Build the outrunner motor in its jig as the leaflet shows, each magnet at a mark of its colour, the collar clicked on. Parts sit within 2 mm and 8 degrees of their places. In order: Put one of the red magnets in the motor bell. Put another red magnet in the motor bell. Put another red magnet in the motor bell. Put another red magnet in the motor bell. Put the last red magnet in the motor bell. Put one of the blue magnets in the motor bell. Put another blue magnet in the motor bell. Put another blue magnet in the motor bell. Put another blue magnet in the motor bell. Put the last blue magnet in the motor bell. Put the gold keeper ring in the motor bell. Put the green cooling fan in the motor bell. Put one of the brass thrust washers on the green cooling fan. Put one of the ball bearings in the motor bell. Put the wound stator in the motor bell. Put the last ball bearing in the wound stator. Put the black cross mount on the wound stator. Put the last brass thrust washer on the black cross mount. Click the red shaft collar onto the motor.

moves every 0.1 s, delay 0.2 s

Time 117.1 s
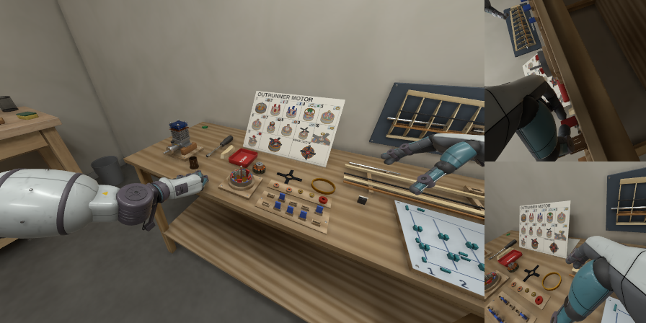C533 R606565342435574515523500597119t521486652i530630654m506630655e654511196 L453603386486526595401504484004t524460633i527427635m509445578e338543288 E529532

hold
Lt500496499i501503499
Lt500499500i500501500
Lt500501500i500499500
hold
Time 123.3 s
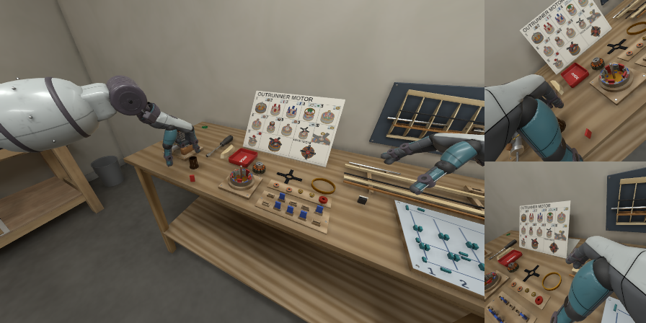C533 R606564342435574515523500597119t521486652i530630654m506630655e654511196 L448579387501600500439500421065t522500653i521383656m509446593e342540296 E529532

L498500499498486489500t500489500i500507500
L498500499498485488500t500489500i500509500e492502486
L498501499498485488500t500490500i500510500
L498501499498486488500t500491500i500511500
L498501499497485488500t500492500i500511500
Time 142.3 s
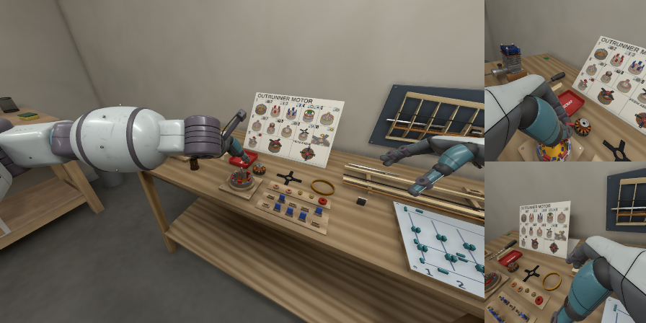C533 R606566343435574515523500597119t521486652i530630654m506630655e654512197 L501579383559574532550498413000t522452653i525433655m509445579e369544328 E529532

L490526508500497501500
L496523503
L499515500
L500507499
hold
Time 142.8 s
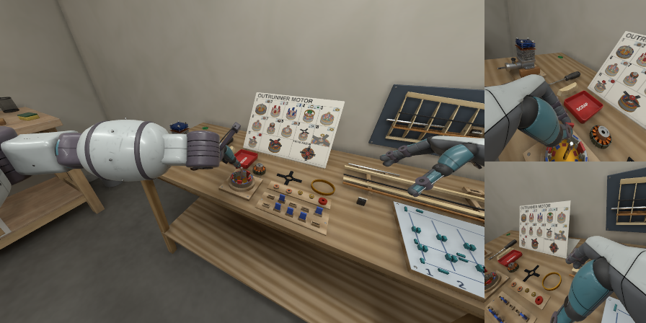C533 R606566343435574515523500597119t521486652i530630654m506630655e654512196 L494590388555575538558498419000t522452653i525433655m509445579e368548327 E529532

L500500500
hold
L500501500500499499500e501497501
L500503500500498498500
L501504501499498498500
L501505500
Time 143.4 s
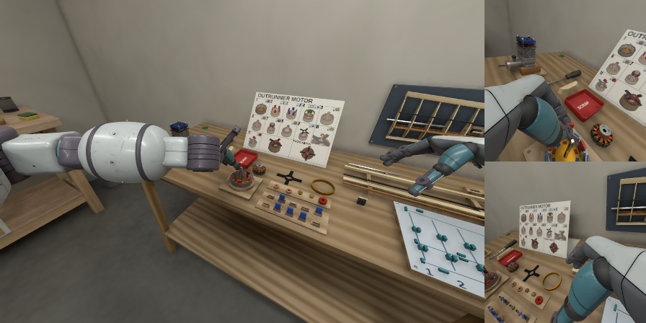C533 R606566343435574515523500597119t521486652i530630654m506630655e654512196 L494591388555574538559498419000t522452653i525433655m509445579e368547327 E529532

L500504500
L500503500t503488496
hold
L500501500
hold
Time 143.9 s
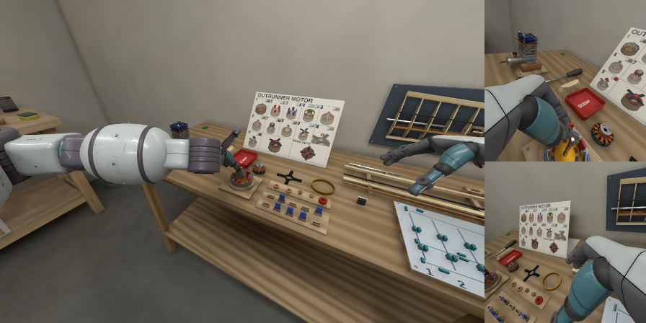C533 R606566343435574515523500597119t521486652i530630654m506630655e654512196 L495593388556574538560496420000t522452653i525433655m509445579e368548327 E529532

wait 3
L500501500
L500502500
L499503500
L499503501
L499502502
L500503501
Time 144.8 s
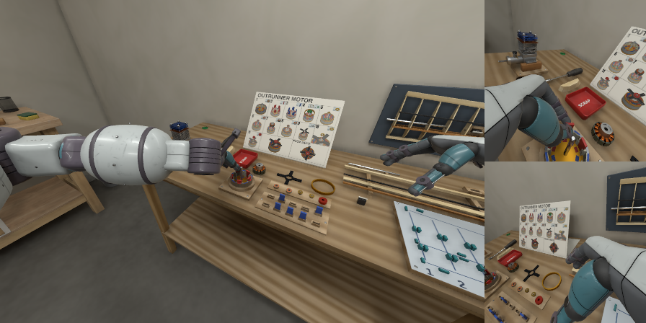C533 R606566343435574515523500597119t521486652i530630654m506630655e654512196 L494594388556574538560496420000t522452653i525433655m509445579e368548327 E529532

L500504500
L500505500
L500505500
L500506499
L500506499
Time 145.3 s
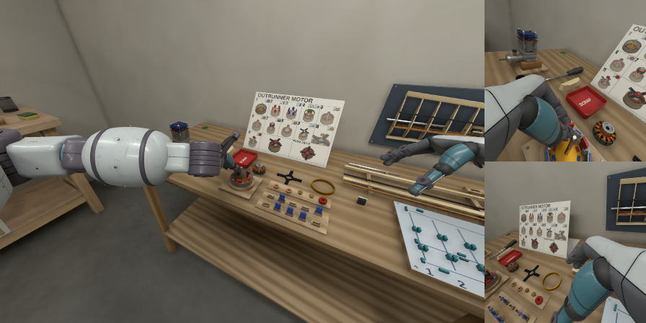C533 R606566343435574515523500597119t521486652i530630654m506630655e654512196 L494596388556574538560496420000t522452653i525433655m509445579e368549327 E529532

hold
hold
hold
Lt502494498i501506498
Lt500501500i500501500
Li500499500
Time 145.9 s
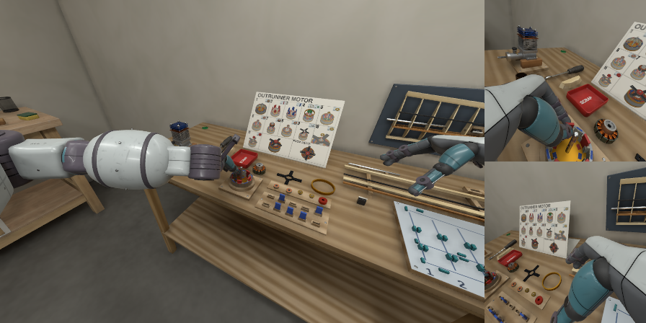C533 R606566343435574515523500597119t521486652i530630654m506630655e654512196 L494598388556574538560496420000t522452653i525433655m509445579e368549327 E529532

hold
Lt500500499i500499500
Lt500501500i500499500
Lt500504500i499496500
Li499496499
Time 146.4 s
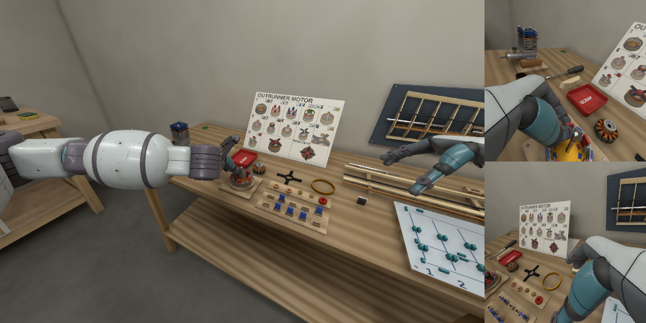C533 R606566343435574515523500597119t521486652i530630654m506630655e654512196 L494598388556574538560496420000t522454653i525431655m509445579e368549327 E529532

Lt500502500
Li500497500m500501503
Li500499500m500500505
Lm500503507
Lm500501508
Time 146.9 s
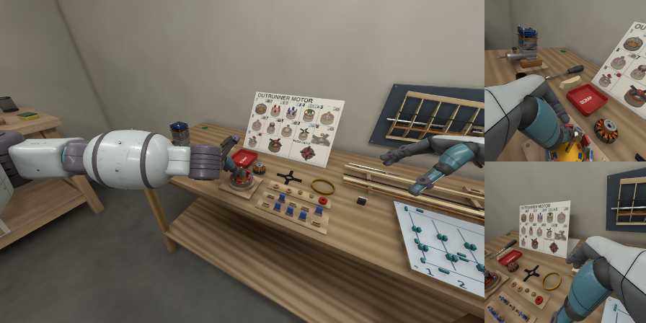C533 R606566343435574515523500597119t521486652i530630654m506630655e654512196 L494598388556574538560496420001t522458653i525427654m509445579e368549327 E529532

Li499500500m500500506
Lm500499505
L499497500t499501500i499499500
L497490500t500501500m500500503
L495478500
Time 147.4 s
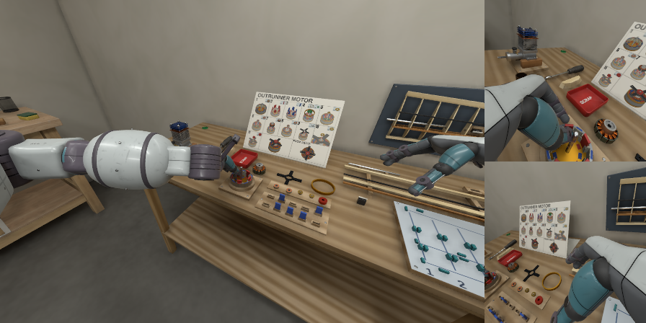C533 R606566343435574515523500597119t521486652i530630654m506630655e654512196 L494598388556574538560496420001t522458653i524426655m509446589e368549327 E529532

L495465500e495488496
L503462496500503500500e496486498
L516467489500508500500
L525480484500513500500m500500501
L527492483501517500500
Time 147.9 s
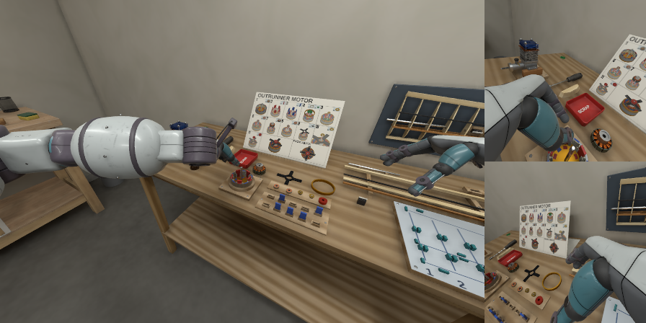C533 R606566343435574515523500597119t521486652i530630654m506630655e654512196 L493585387556573538559496419002t522458653i524425655m509446592e366545325 E529532

L524499484501519500500
L522500485500519500500
L522500486500519500500
L522500487500520500500e497497498
L521501488500520499500e498496498
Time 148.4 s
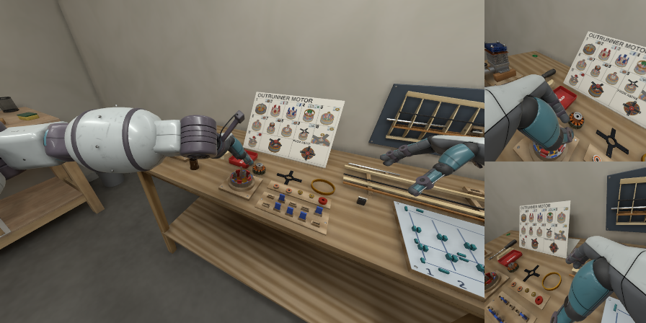C533 R606566343435574515523500597119t521486652i530630654m506630655e654512196 L507579378564574520532497405002t522458653i524425655m509446593e367544326 E529532

L521500488500520499500
L522501486500520500500
L524501486500519500500
L526504485500519499500
L529509483500519499500
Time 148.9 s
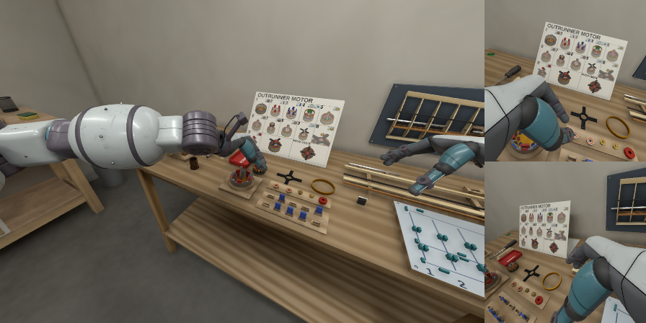C533 R606565343435574515523500597119t521486652i530630654m506630655e654512196 L519579369567575496496498400002t522458653i524425655m509446593e368543327 E529532

L525520484500515500500e514504511
L518534489e511508509
L510540494500502499500
L503540497
L500531499
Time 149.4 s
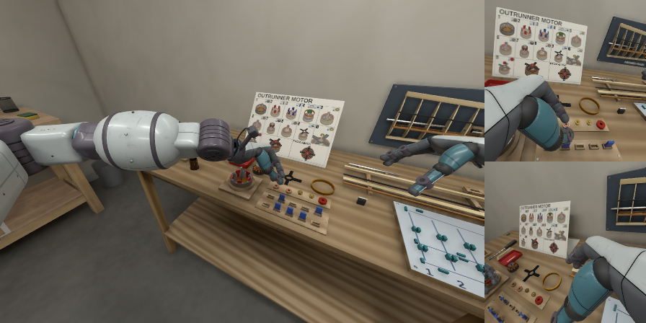C533 R606566343435574515523500597119t521486652i530630654m506630655e654512196 L532587361563575478469498405002t522458653i524425655m509446593e375546332 E529532

L499523499
L500514500
L500506500
hold
hold
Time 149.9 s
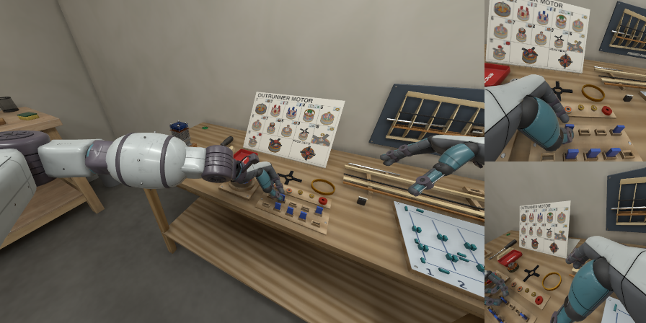C533 R606566343435574515523500597119t521486652i530630654m506630655e654512196 L533602360563574478469498405002t522458653i524425655m509446593e376552332 E529532

Lt500498500i500502500
Lt500496500i501504500
L500500499
Lt499496500i500504500
Lt500497500i500504500
Lt500497500
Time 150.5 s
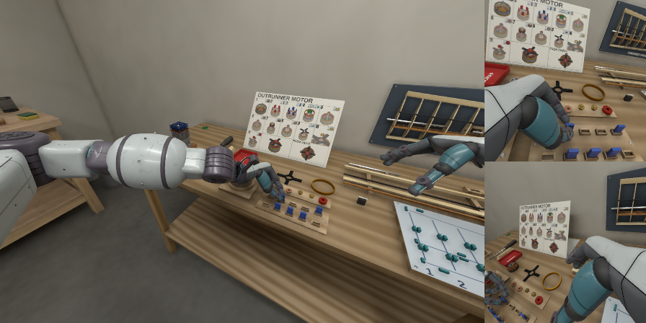C533 R606566343435574515523500597119t521486652i530630654m506630655e654512196 L533602360563574478469499405000t522455653i525429655m509446593e376552332 E529532

Lt500501500i500501500
Lt501496498i501504498m500500499
Lt501491497i502509497m500501496
Lt501487496i502511496
L500495500m500500496
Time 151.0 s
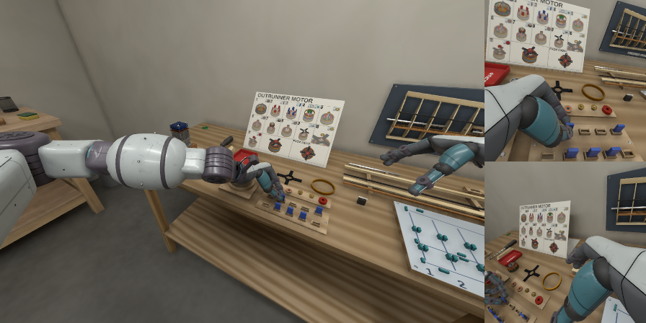C533 R606566343435574515523500597119t521486652i530630654m506630655e654512196 L533602360563574478469499405000t521454653i525431655m509446593e376552332 E529532

L500486500m500500496
L500474501500501500500m500500496e498486500
L500463502500504500500m500500496e498480500
L493458505500506501500m500500496
L482458509500508501500
